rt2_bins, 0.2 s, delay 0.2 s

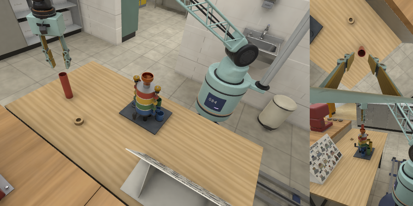R 706 -753 233, 0 0 -100, 59 -81 0, 60. Base. Camera 1132 42 774, -64 -32 -70, -54 83 11

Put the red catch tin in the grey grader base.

0 128 128 118 128 128 128 168 128 128 128
